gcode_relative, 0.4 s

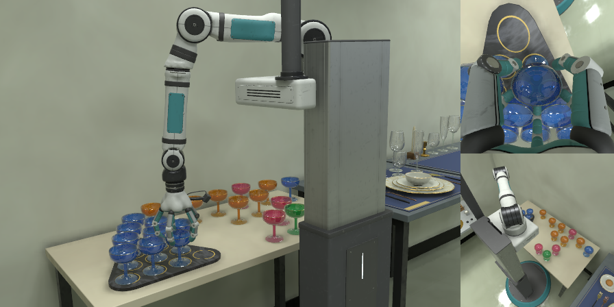R 266 386 849, 0 0 -100, -7 100 0, 89, tips 0 -53 146, 50 -16 146, 31 42 146, -31 43 146, -50 -16 146. Base. Camera -978 1059 1398, 80 -57 -20, -59 -81 -3

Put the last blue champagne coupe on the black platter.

G91 G1 X7.0 Y-17.0 Z38.5 A0.0 B0.0 C0.0 S97.1
M100 (thumb) 0.0 -5.0 0.1
M100 (index) 5.7 -1.8 0.0
M100 (middle) 2.2 5.0 0.0
M100 (ring) -3.4 4.2 0.0
M100 (little) -4.3 -1.3 -0.1
